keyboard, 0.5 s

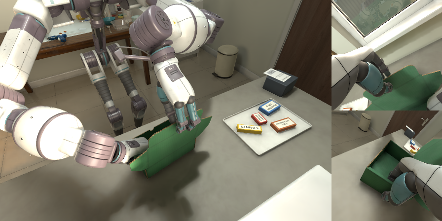R -124 614 360, 0 100 -1, 80 1 60, 3, tips 22 42 153, 30 67 154, 6 66 154. L 14 375 344, 5 100 -7, -56 9 82, 20, tips 22 -38 153, 30 -78 154, 6 -79 154. Base. Camera 1420, -3 69 72, 100 5 0

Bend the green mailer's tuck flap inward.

R> x3 L> x16 thumb 0 -8 0 index 0 9 0 middle 0 7 0
